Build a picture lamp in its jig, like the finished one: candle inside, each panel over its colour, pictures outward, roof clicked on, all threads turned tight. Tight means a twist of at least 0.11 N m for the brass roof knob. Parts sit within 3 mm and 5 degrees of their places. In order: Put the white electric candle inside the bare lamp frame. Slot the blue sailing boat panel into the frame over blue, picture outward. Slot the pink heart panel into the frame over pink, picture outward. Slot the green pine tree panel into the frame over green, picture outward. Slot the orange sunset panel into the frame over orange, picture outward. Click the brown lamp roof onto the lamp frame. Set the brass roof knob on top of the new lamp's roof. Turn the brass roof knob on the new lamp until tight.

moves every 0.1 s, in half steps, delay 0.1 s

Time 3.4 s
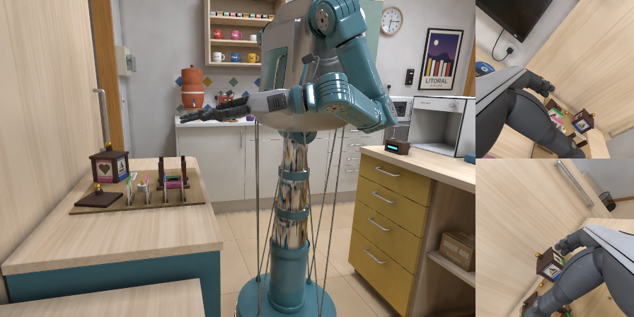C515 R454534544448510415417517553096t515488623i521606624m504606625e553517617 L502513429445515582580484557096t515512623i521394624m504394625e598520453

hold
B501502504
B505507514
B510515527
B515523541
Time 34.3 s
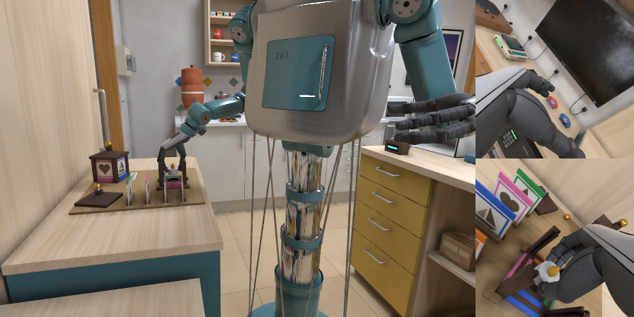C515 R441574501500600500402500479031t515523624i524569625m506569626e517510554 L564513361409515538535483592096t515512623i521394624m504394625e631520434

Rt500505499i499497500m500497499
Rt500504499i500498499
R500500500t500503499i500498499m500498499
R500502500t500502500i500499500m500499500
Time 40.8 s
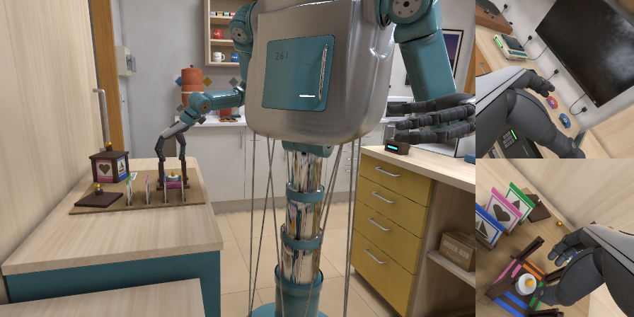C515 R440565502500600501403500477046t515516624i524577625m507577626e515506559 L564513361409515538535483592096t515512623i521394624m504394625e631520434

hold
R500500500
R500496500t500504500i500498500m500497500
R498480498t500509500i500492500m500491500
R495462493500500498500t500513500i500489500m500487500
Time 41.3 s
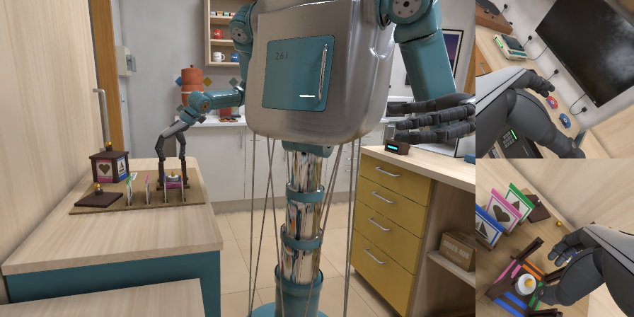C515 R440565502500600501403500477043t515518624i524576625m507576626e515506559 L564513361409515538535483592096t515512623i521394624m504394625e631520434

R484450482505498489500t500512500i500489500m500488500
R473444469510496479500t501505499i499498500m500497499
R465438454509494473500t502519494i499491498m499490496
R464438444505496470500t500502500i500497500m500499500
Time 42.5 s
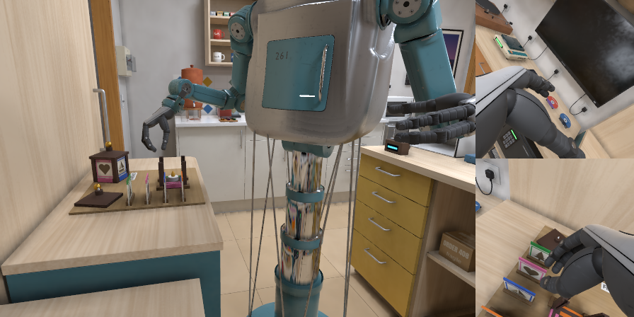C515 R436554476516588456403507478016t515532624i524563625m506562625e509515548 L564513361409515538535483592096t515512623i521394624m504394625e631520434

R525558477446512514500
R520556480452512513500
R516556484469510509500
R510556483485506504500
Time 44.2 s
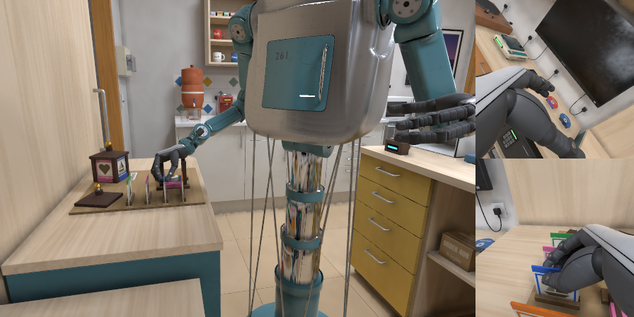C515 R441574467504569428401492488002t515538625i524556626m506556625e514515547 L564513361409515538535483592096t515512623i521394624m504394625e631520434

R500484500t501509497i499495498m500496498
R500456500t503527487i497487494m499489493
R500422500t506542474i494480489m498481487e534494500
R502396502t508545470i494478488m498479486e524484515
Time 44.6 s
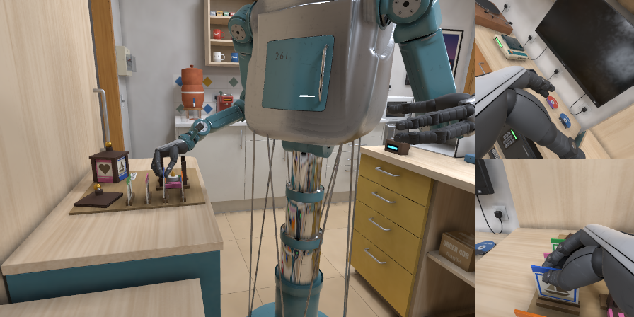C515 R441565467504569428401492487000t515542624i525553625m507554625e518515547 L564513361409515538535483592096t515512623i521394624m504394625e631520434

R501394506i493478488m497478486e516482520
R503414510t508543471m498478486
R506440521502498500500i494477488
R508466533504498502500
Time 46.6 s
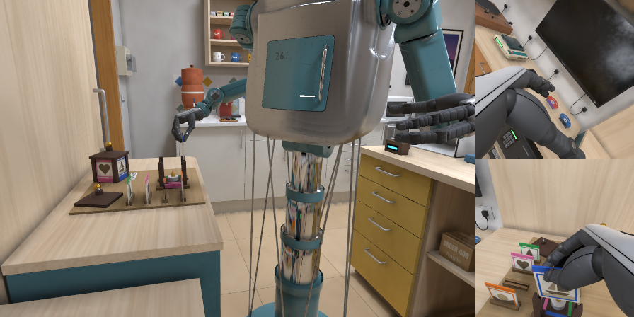C515 R451549501501577436401492489000t514543624i524553625m506554625e533488567 L564513361409515538535483592096t515512623i521394624m504394625e631520434

R500512498
R500508496
R501504494498500500500
R502502498494500499500e496496504
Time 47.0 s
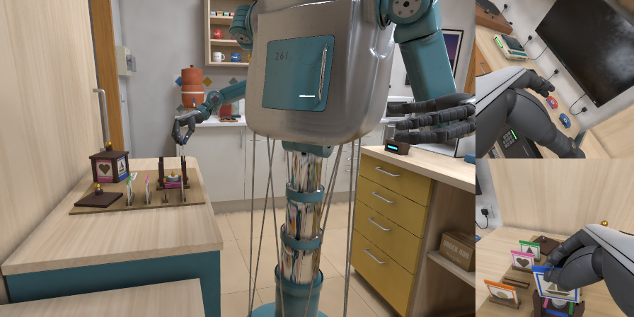C515 R451551500501577436401492489000t514543624i524553625m506554625e533489567 L564513361409515538535483592096t515512623i521394624m504394625e631520434

R499504506488500497500e486486515
R497510510486500496500
R497514512486500496500e494506499
R497522510488500497500e506524483
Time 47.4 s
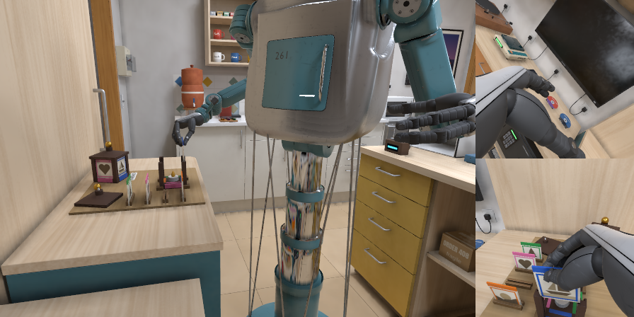C515 R451552502502571430401493489000t514543624i524553625m506554625e530488568 L563513361409515538535483592096t515512623i521394624m504394625e631520434

R497532508490500497500e511538471
R498546504e510544465
R500552502e506544464
R500552500e504538468
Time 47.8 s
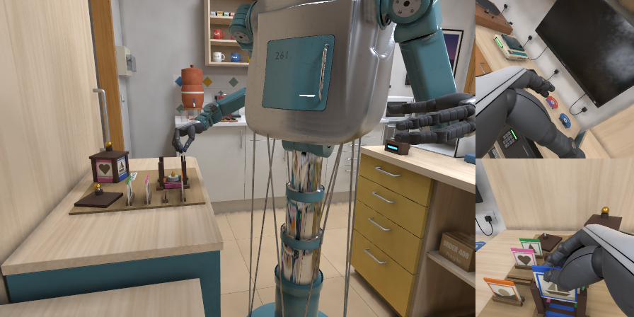C515 R450561503503568426401494490000t515543624i524553625m506554625e532497561 L564513361409515538535483592096t515512623i521394624m504394625e631520434

R500550500e499534472
R500538500e499524478
R500524500e498516486
R500512500e499508494
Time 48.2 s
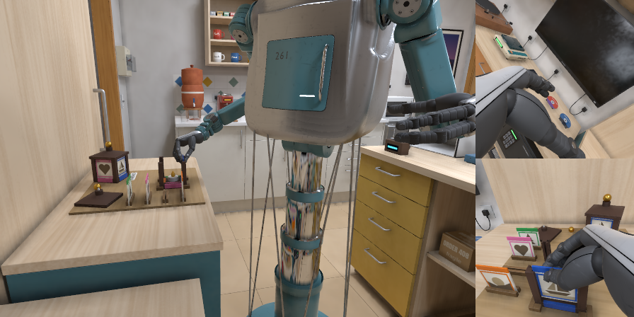C515 R450569503503568427401494490000t514543624i524553625m506554625e532503556 L564513361409515538535484592096t515512623i521394624m504394625e631520434

R500508500e498504498
Rt508542472i494476487e498500500
hold
hold
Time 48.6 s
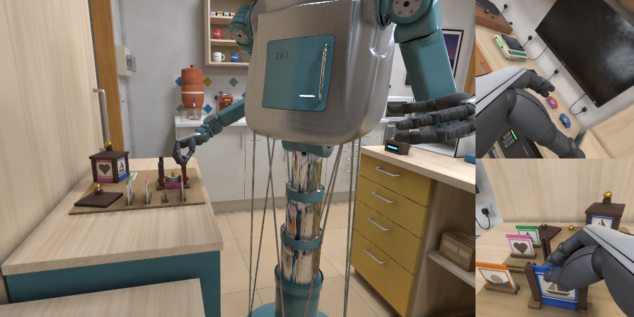C515 R450570503503568427401494490000t514543624i523553625m506554625e532503556 L564513361409515538535484592096t515512623i521394624m504394625e631520434

hold
Rt504524489i497487494m499488493
Rt501500500i501500500m500499500
Rt500499500i500501500m500501500
R500500500t500499500i500502500m500501500
Rt500499499m500502499
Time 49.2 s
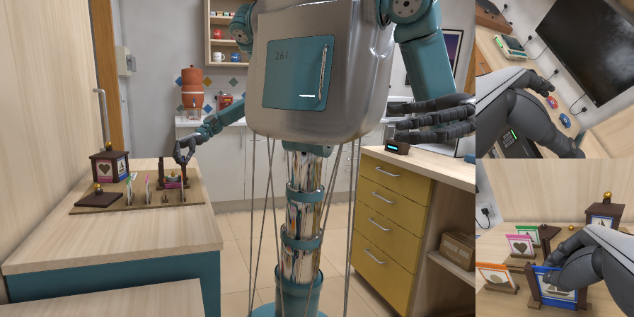C515 R450570503503568427401494490001t515540624i524555626m506556625e532503556 L564513361409515538535483592096t515512623i521394624m504394625e631520434

Rt500498499i500502499m500502499
Rt500491500i500507500m500509500
Ri500507500m500507500
Ri500505501m500504501
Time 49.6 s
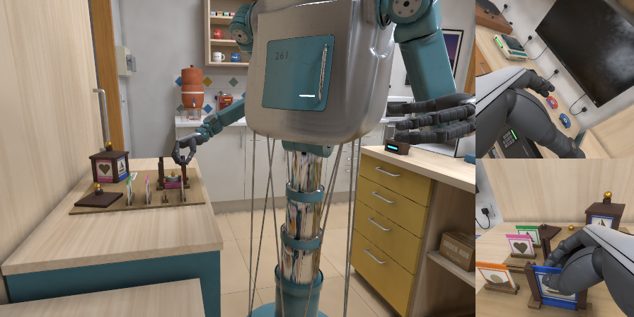C515 R450570503503568427401494490013t514533624i524561625m506563625e532503556 L564513361409515538535483592096t515512623i521394624m504394625e631520434

Rt501498500i500501500
R500488500
R500464500m500499500
R498448496496500500500
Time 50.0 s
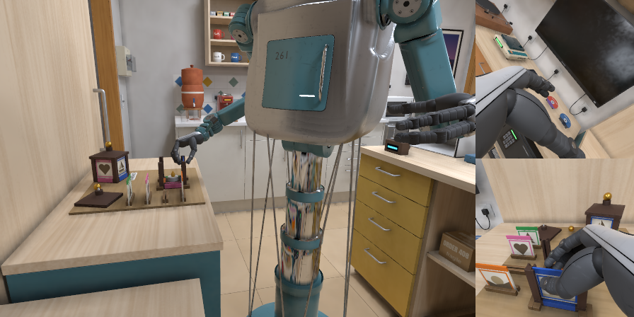C515 R450566503503568427401494490016t515531624i524562625m506563626e532501558 L564513361409515538535483592096t515512623i521394624m504394625e631520434

R498442486491502495500
R498436468483502490500e482466536
R496428449474502483500e470468537
R491422435468502478500
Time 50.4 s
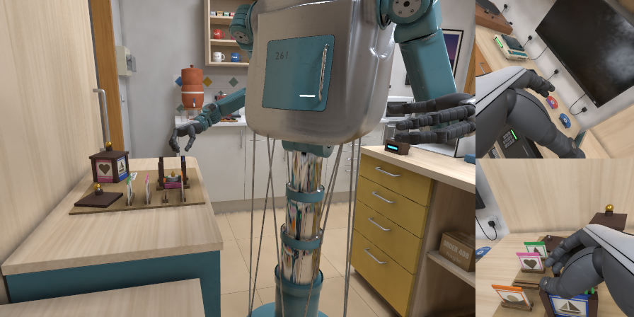C515 R450553496507559419400500491016t515531624i524562625m506562625e529494565 L564513361409515538535483592096t515512623i521394624m504394625e631520434

R487418424464504478500
R485428422466504480500
R478444425472502483500
R473468435483500490500
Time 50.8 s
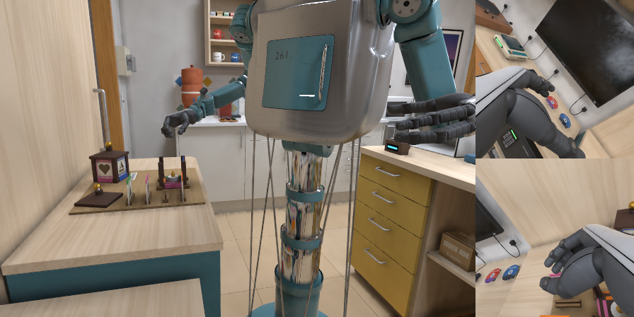C515 R447538482511539409401511492016t515531624i524562625m506562625e520491569 L564513361409515538535483592096t515512623i521394624m504394625e631520434

R468492446498500500500
R465516458509500507500
R460540465515498512500e366476489
R455564473524496519500e387496467
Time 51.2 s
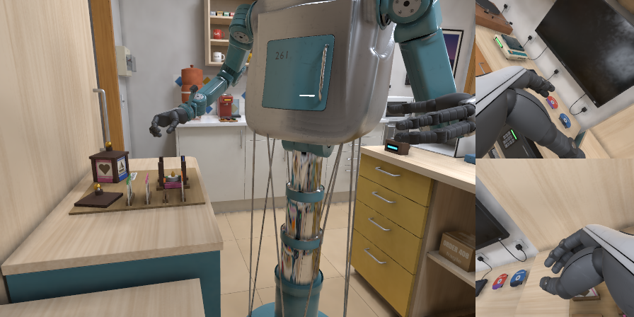C515 R439540470512540409401510492016t515531624i524562625m506562625e488485572 L563513361409515538535483592096t515512623i521394624m504394625e631520434

R452586478535494524500e389502453
R455594485541494527500
R459590489537496526500
R471578491528498519500
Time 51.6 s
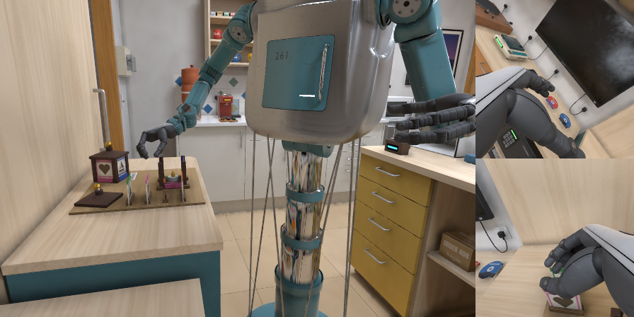C515 R429559467505564423401494488016t515531624i524562625m506562625e469488562 L563513361409515538535483592096t515512623i521394624m504394625e631520434

R487568486
R498558484
R504550484502500500500
R503536488
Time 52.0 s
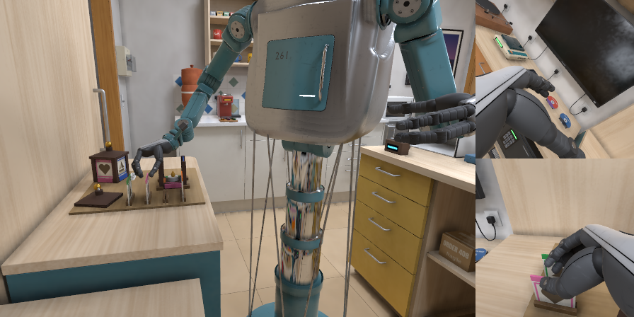C515 R428572464503569427401491487016t515531624i524562625m506562625e472499555 L564513361409515538535483592096t515512623i521394624m504394625e631520434

R503518494
hold
hold
hold
Rt500503501i500495500m500495500
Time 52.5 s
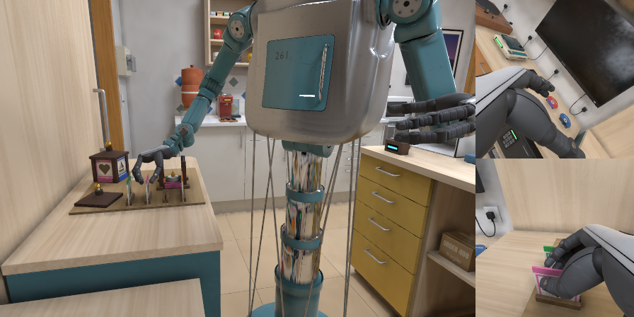C515 R428574463503569428401491488016t515531624i524562625m506562625e473501554 L564513361409515538535483592096t515512623i521394624m504394625e631520434

hold
Rt500504500i500495500m500495500
Rt500506500i500495500m500494500
Rt500506500i500495500m500495500
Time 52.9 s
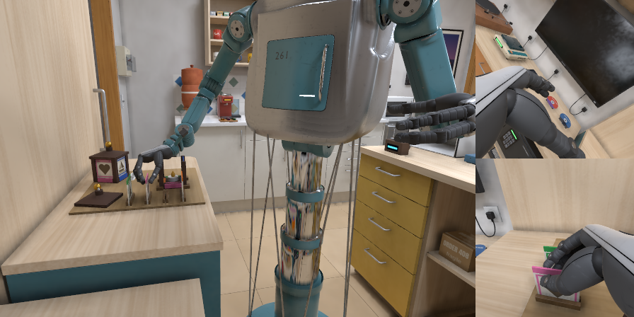C515 R428574463503569428401491488006t515535625i524556626m506556626e473501554 L564513361409515538535483592096t515512623i521394624m504394625e631520434

Ri500494500m500494500
Rt500504500
Rt501518493i498492496m499492495
Rt504535481i496484491m498485489
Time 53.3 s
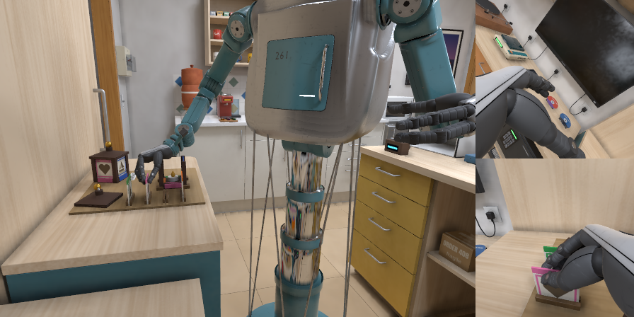C515 R428574463503569427401491488000t515538625i524552626m506552626e473501554 L564513361409515538535483592096t515512623i521394624m504394625e631520434

Rt507546469i494478487m498479485
R498484500t507544470i493479488
R498454500m497478486
R498424500t507543472i493477488
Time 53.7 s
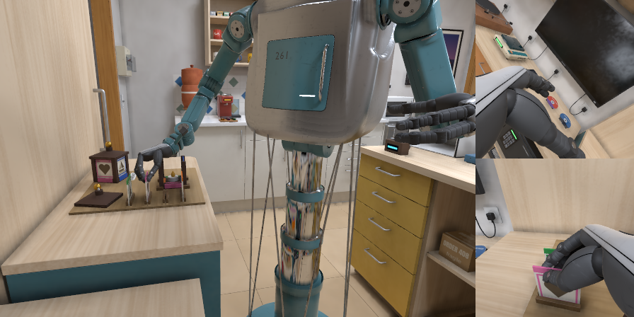C515 R428570463503569427401491488000t515541624i523553625m506552625e470497555 L564513361409515538535483592096t515512623i521394624m504394625e631520434

R500400500i494476487
R502396502500502500500
R505414507500506500500
R507440511500518500500
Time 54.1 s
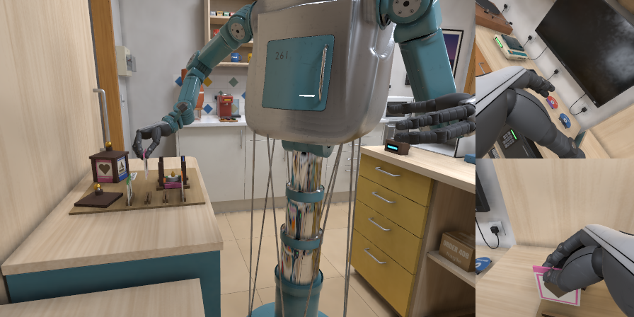C515 R428550464501569428401491490000t515541624i524552625m506552625e458478559 L564513361409515538535483592096t515512623i521394624m504394625e631520434

R512464519502536500500e505494507
R515482528504550500500
R518494534504556498500
R518498534504556498500
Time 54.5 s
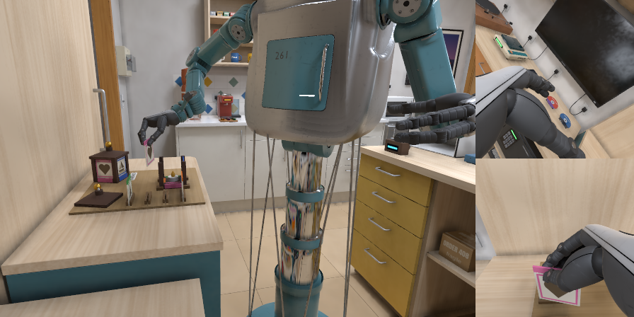C515 R430545470479571433403491521000t515541624i524552625m506552625e462481561 L564513361409515538535484592096t515512623i521394624m504394625e631520434

R516498532506556499500
R516498532506558499500
R516498532504558498500
R516496532504556498500e569584462
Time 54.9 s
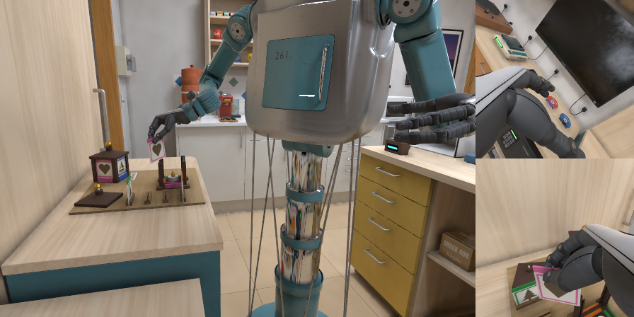C515 R433544477455573449419491559000t515541624i524552625m506552625e475499557 L564513361409515538535483592096t515512623i521394624m504394625e631520434

R515496530504556496500e584586451
R515500530504558496500e594584438
R514502532504558496500e593576428
R514504532504556496500e588564421
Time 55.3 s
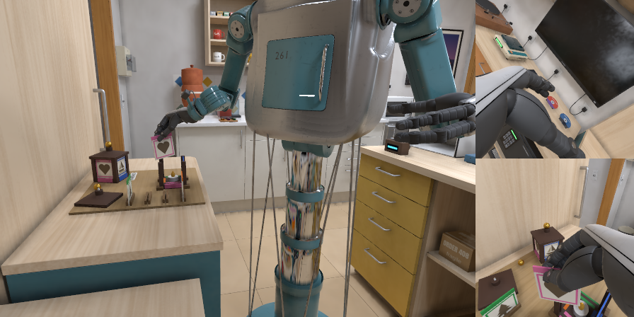C515 R436544485441576473450491586000t515541624i524552625m506552625e494516545 L564513361409515538535483592096t515512623i521394624m504394625e631520434

R513504530502556496500e578552416
R511504523502548496500e565538421
R508506517502536496500e543524439
R505504513502522498500
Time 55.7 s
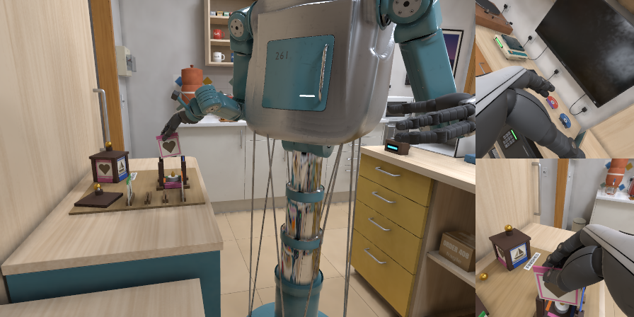C515 R438545491438578496481490598000t515541624i524552625m506552625e507524530 L564513361409515538535483592096t515512623i521394624m504394625e631520434

hold
R500500502500502500500
hold
hold
R500506498502500502500
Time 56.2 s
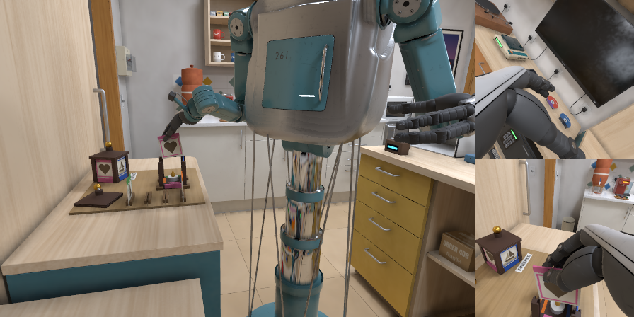C515 R438545492438578499485490598000t515541624i524552625m506552625e507525528 L564513361409515538535483592096t515512623i521394624m504394625e631520434

R500514498504502504500
R500518498502502504500
R500520498
R500516500
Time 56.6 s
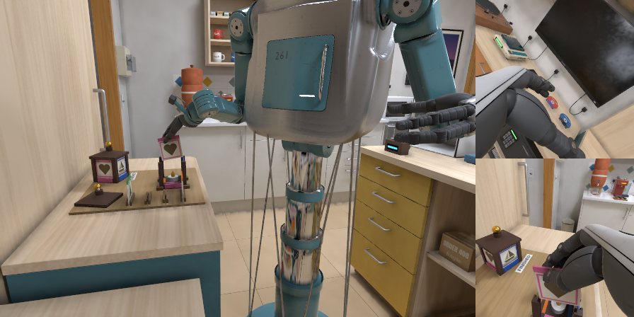C515 R438548491436577500487488598000t515541624i524552625m506552625e508525527 L564513361409515538535483592096t515512623i521394624m504394625e631520434

R500512500
R496506500
R496504498
R500504500499498506500
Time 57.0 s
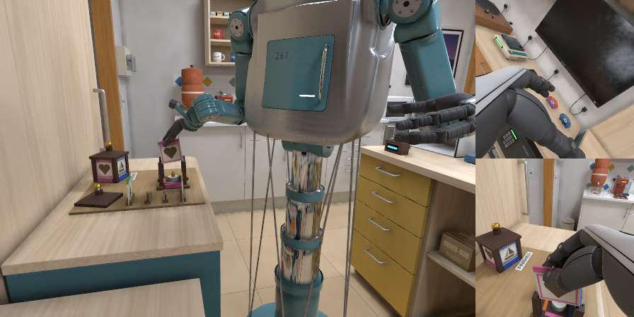C515 R438550491436577500487488598000t515541624i524552625m506552625e508525527 L564513361409515538535483592096t515512623i521394624m504394625e631520434

R506504501497498512500
R510506503496500514500
R510512503496500514500
R510524501497500512500
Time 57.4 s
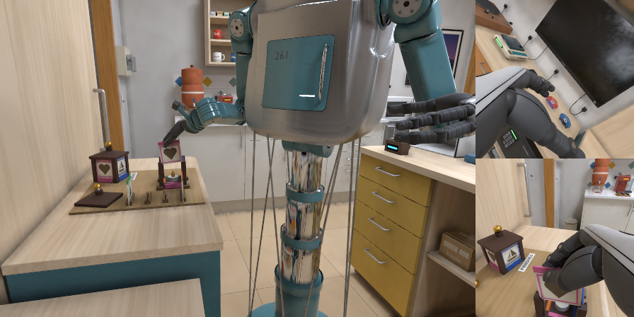C515 R439551491430572499487489599000t515541624i524552625m506552625e511524529 L564513361409515538535484592096t515512623i521394624m504394625e631520434

R508536501497500510500
R506546503
R502552500t508542472i493475486
R500552500e495502491
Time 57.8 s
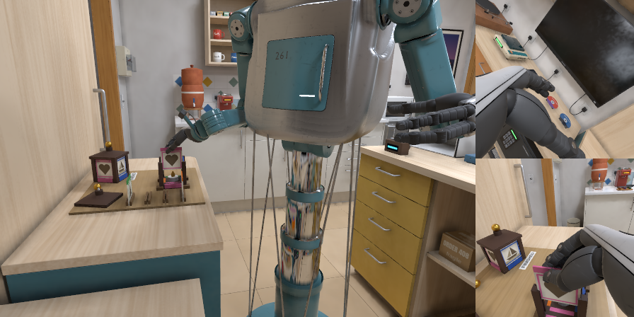C515 R440559492426568498487490599000t515541624i524552625m506552625e513524529 L564513361409515538535483592096t515512623i521394624m504394625e631520434

R500548500e493504493
R500536500500500500500
R500524500
R500512500
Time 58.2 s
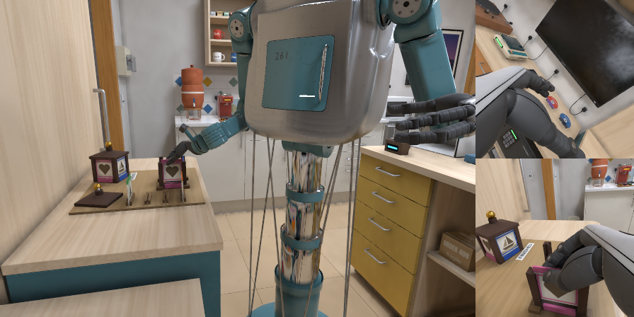C515 R440568492426567498488490599000t515541624i524552625m506552625e513524528 L564513361409515538535483592096t515512623i521394624m504394625e631520434

R500506500
hold
hold
hold
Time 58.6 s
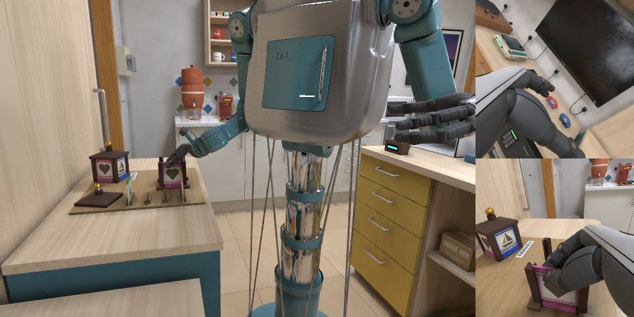C515 R440570492426568498488490599000t515541624i524552625m506552625e513524528 L564513361409515538535483592096t515512623i521394624m504394625e631520434

Rt504524489i496487494m499488493
Rt500499500i500499500m500499500
Ri500501500m499501500
Rt499499500i501502500m498502500
Rt500500499i500502500m499502500
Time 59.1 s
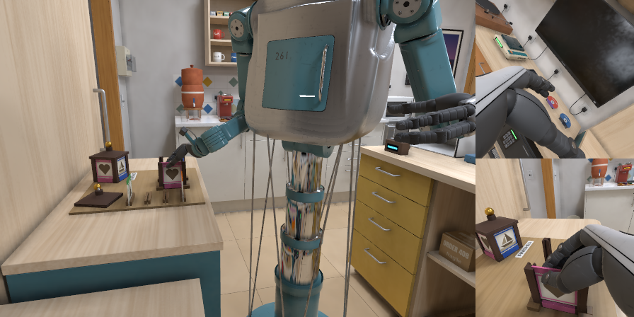C515 R440570492426568498488490599001t516538624i524554626m507554625e513524528 L564513361409515538535483592096t515512623i521394624m504394625e631520434

Rt500499500i500503500m500503500
Rt500493500i500508500m500509500
Rt499492501m500507500
Rt500495500i500505500
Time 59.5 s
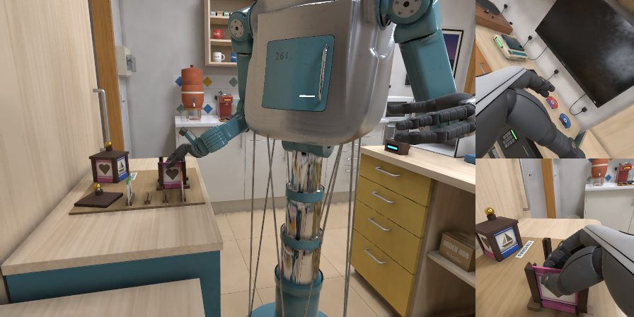C515 R440570492426568498488490599013t515533624i524560625m507561625e513524528 L564513361409515538535483592096t515512623i521394624m504394625e631520434

hold
R500488500
R500466500
R500452496500498498500
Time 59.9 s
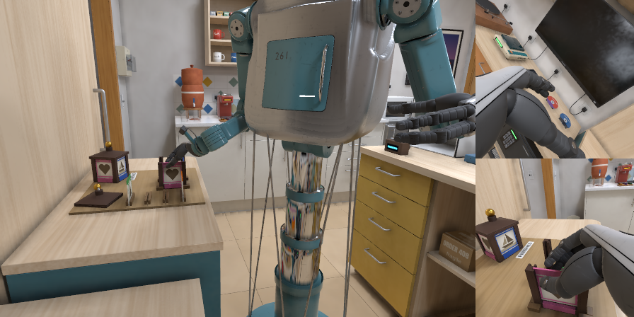C515 R440566492426568498487490599015t515532624i524562625m507562625e513524528 L564513361409515538535483592096t515512623i521394624m504394625e631520434

R499450488500490496500
R496456479499484494500
R493466473499480492500
R490476469499472490500e475492521
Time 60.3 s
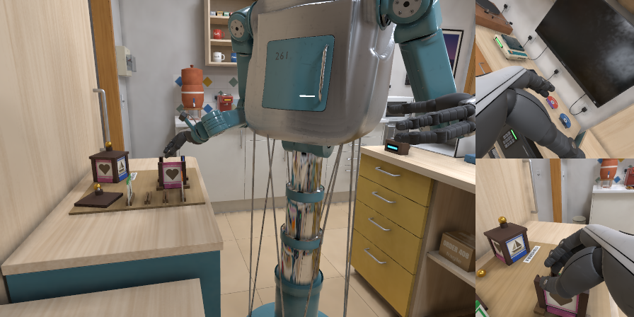C515 R440557487430571490477491597015t516532624i524562625m507562625e512524531 L564513361409515538535483592096t515512623i521394624m504394625e631520434

R482482466497462492500
R476490467495452493500
R469496468494446497500
R465498470494442499500
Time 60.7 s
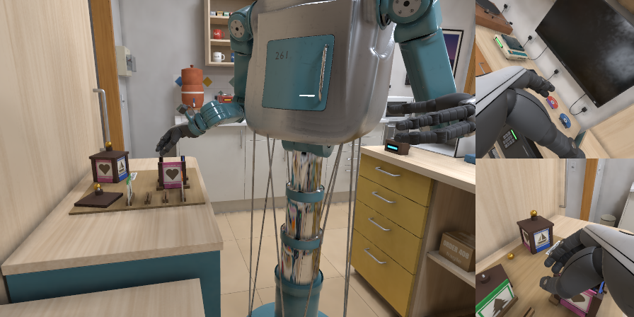C515 R435555479441573467447495585015t515532624i524562625m507562625e504519541 L564513361409515538535483592096t515512623i521394624m504394625e631520434

R463500472496442502500
R461504475496442502500
R459510475496444502500
R456514477496444504500
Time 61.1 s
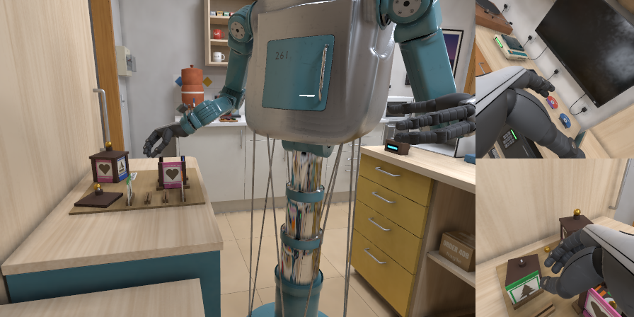C515 R427556473459572443417497556015t515532624i524562625m507562625e491509553 L564513361409515538535483592096t515512623i521394624m504394625e631520434

R458518479497442506500
R458520479497442506500
R458524479497444506500
R460524479498446504500
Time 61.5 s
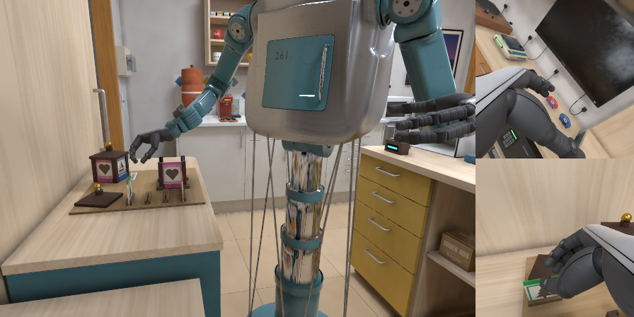C515 R419560468483569430402494517015t516532624i524562625m507562625e477499558 L564513361409515538535483592096t515512623i521394624m504394625e631520434

R464524480500446504500
R472530481500458504500
R484540482500476502500
R494546479
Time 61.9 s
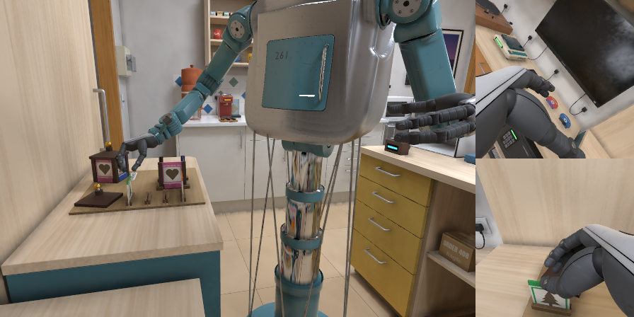C515 R414567464503569428401491488015t515532624i524562625m507562625e471500553 L563513361409515538535483592096t515512623i521394624m504394625e631520434

R500546480
R504536486
R503518494
R500504498
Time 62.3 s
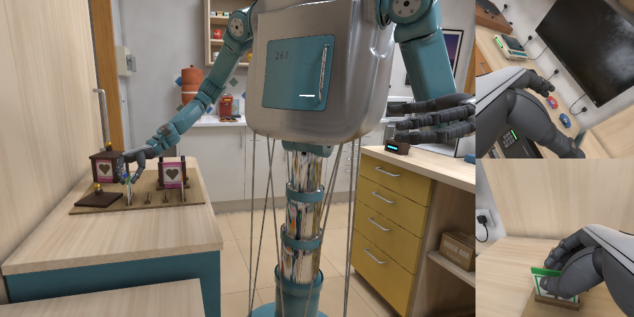C515 R414574461503569428401491487015t515532624i524562625m507562625e474507547 L564513361409515538535483592096t515512623i521394624m504394625e631520434

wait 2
Rt500502500i500497500m500497500
Rt500504500i500495500m500495500
Ri500495500m500495500
Rt500504500i500494500m500495500
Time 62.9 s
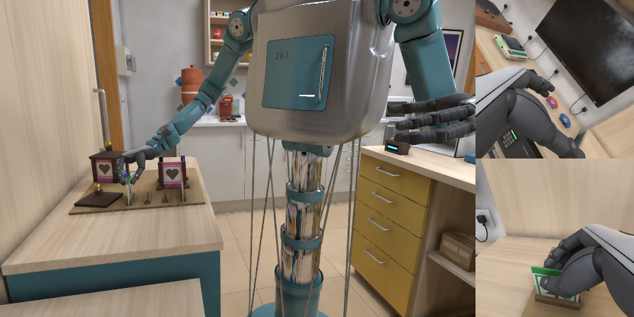C515 R414574460503569428401491487010t516534624i524559626m507559625e474507547 L564513361409515538535483592096t515512623i521394624m504394625e631520434

Rt499503500i500494500m500494500
Rt499503501i500494500m500494500
Rt500504501
Rt501507498i499495498m499496498
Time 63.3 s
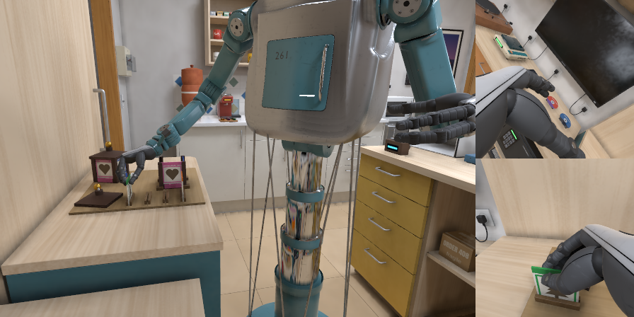C515 R414574461503569428401491487001t515537625i524553626m507553626e474507547 L564513361409515538535483592096t515512623i521394624m504394625e631520434

Rt503525488i496487494m498489493
Rt506540475i494480489m498481487
R500496500t507543471i494478487m498479485
R498468500i494477487m499478486
